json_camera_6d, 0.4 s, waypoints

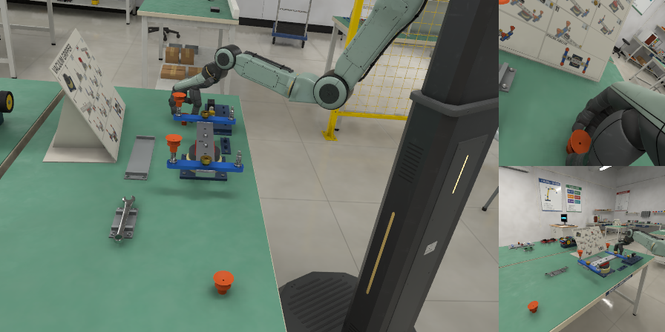R -219 -171 1496, -16 86 49, -91 -32 26, 31, tips 20 30 149, 31 78 150, 8 83 150, -14 49 80. Base. Camera 1432, 11 -87 -48
{"arm": {"position": [-0.219, -0.171, 1.496], "rotation": [-0.382, 0.405, -0.831, -0.911, -0.318, 0.263], "gripper": 0.031, "thumb": [0.020, 0.030, 0.149], "index": [0.031, 0.078, 0.150], "middle": [0.008, 0.083, 0.150], "ring": [-0.014, 0.049, 0.080]}, "base": [0.000, 0.000, 0.000]}

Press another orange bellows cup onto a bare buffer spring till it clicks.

{"arm": {"position": [-0.219, -0.171, 1.496], "rotation": [-0.382, 0.405, -0.831, -0.911, -0.318, 0.263], "gripper": 0.025, "thumb": [0.020, 0.031, 0.148], "index": [0.031, 0.076, 0.150], "middle": [0.008, 0.074, 0.150], "ring": [-0.014, 0.049, 0.080]}, "base": [0.000, 0.000, 0.000]}
